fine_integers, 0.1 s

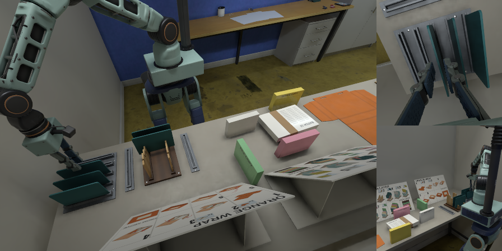R 396 -467 137, 0 0 -100, 100 -8 0, 21. Base. Camera 842 -151 638, -66 17 -73, 34 94 -8
39552,-46683,13669,-23096,-21286,-25,2099,0,0,0

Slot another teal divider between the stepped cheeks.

39553,-46683,11269,-23141,-21328,-123,2100,-16,-4,0
